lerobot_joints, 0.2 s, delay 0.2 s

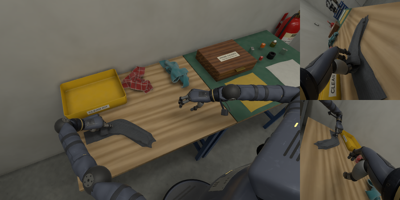R joints 50 73 -56 133 61 -37 20, 461 -157 143, 27 26 -93, 66 65 38, 50, tips 15 15 125, 24 79 126, 6 80 125, -10 40 66, -21 39 60. L joints 72 26 -62 24 114 -89 -117, 666 253 33, 20 -22 -95, 26 95 -17, 8, tips 22 -47 121, 23 -99 126, 5 -42 123, -10 -43 57, -22 -42 52. Torso joints 652. Base. Camera 159 264 875, 49 -32 -81, -56 -83 -1
{"right_j1.pos": 50.0, "right_j2.pos": 72.8, "right_j3.pos": -56.4, "right_j4.pos": 133.2, "right_j5.pos": 61.4, "right_j6.pos": -36.6, "right_j7.pos": 20.0, "right_grip.pos": 52, "right_thumb_x.pos": 14.8, "right_thumb_y.pos": 14.6, "right_thumb_z.pos": 124.6, "right_index_x.pos": 23.7, "right_index_y.pos": 79.1, "right_index_z.pos": 125.6, "right_middle_x.pos": 6.3, "right_middle_y.pos": 79.5, "right_middle_z.pos": 125.3, "right_ring_x.pos": -9.7, "right_ring_y.pos": 40.2, "right_ring_z.pos": 66.4, "right_little_x.pos": -20.9, "right_little_y.pos": 39.1, "right_little_z.pos": 59.6, "left_j1.pos": 72.3, "left_j2.pos": 25.8, "left_j3.pos": -62.2, "left_j4.pos": 24.2, "left_j5.pos": 114.2, "left_j6.pos": -88.6, "left_j7.pos": -116.5, "left_grip.pos": 8, "left_thumb_x.pos": 22.3, "left_thumb_y.pos": -47.1, "left_thumb_z.pos": 121.2, "left_index_x.pos": 23.4, "left_index_y.pos": -98.7, "left_index_z.pos": 126.2, "left_middle_x.pos": 5.5, "left_middle_y.pos": -41.6, "left_middle_z.pos": 122.8, "left_ring_x.pos": -10.3, "left_ring_y.pos": -42.9, "left_ring_z.pos": 56.9, "left_little_x.pos": -22.3, "left_little_y.pos": -41.8, "left_little_z.pos": 51.7, "t1.pos": 652.1, "forward.pos": 0.0, "left.pos": 0.0, "turn_left.pos": 0.0}

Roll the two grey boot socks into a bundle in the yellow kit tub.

{"right_j1.pos": 50.0, "right_j2.pos": 72.8, "right_j3.pos": -56.4, "right_j4.pos": 133.2, "right_j5.pos": 61.4, "right_j6.pos": -36.5, "right_j7.pos": 20.0, "right_grip.pos": 52, "right_thumb_x.pos": 14.9, "right_thumb_y.pos": 14.5, "right_thumb_z.pos": 124.6, "right_index_x.pos": 23.4, "right_index_y.pos": 79.2, "right_index_z.pos": 125.6, "right_middle_x.pos": 6.3, "right_middle_y.pos": 79.1, "right_middle_z.pos": 125.3, "right_ring_x.pos": -9.8, "right_ring_y.pos": 41.0, "right_ring_z.pos": 65.9, "right_little_x.pos": -21.3, "right_little_y.pos": 38.4, "right_little_z.pos": 59.5, "left_j1.pos": 72.2, "left_j2.pos": 25.8, "left_j3.pos": -62.1, "left_j4.pos": 24.6, "left_j5.pos": 114.2, "left_j6.pos": -88.4, "left_j7.pos": -116.3, "left_grip.pos": 18, "left_thumb_x.pos": 15.3, "left_thumb_y.pos": -36.6, "left_thumb_z.pos": 123.7, "left_index_x.pos": 23.4, "left_index_y.pos": -93.7, "left_index_z.pos": 127.2, "left_middle_x.pos": 6.5, "left_middle_y.pos": -52.1, "left_middle_z.pos": 125.3, "left_ring_x.pos": -10.3, "left_ring_y.pos": -41.4, "left_ring_z.pos": 59.4, "left_little_x.pos": -21.3, "left_little_y.pos": -40.3, "left_little_z.pos": 53.2, "t1.pos": 652.1, "forward.pos": 0.0, "left.pos": 0.0, "turn_left.pos": 0.0}
